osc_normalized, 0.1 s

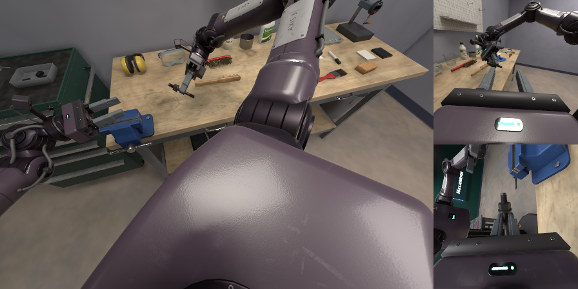R 413 -395 179, -1 91 -42, 49 -37 -79, 12. L 479 -184 249, -50 -87 0, -87 50 1, 46. Camera 87 -60 560, 23 -43 -87, -88 -47 0

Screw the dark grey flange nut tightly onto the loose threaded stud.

[-0.009, -0.066, -0.044, -0.135, 0.265, -0.157, 0.85, 0.002, -0.002, 0.001, 0.000, 0.000, 0.000, 0.16]
